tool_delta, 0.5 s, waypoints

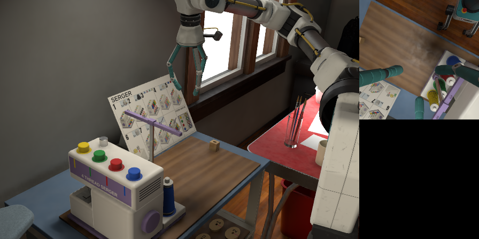R 56 460 1159, 7 100 5, -64 8 -76, 60, tips 0 -37 199, 31 18 200, -31 19 199. Base. Camera 1668, 2 44 90, 100 -4 0

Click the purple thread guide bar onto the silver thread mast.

done
